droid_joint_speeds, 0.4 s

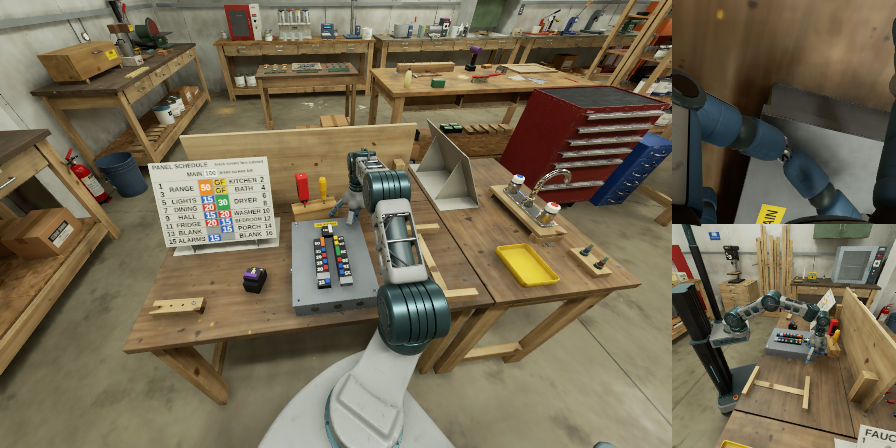R joints 71 -42 55 58 0 67 -150, 558 -412 67, 0 0 -100, -51 86 0, 6, tips 0 -12 127, 103 0 153, 0 13 127, -103 0 154. Torso joints 576. Base. Head -38 43. Camera 5 112 754, 58 -45 -68, -61 -79 0

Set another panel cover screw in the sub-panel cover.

[0.00, 0.00, 0.01, 0.01, 0.00, -0.02, 0.00, 1.00, 0.000, 0.000, 0.000, 0.000, 0.000, 0.000, 0.000, 0.000, 0.000, 0.000, 0.000, 0.000, 0.000, 0.000, 0.000, 0.000, 0.00, 0.00]
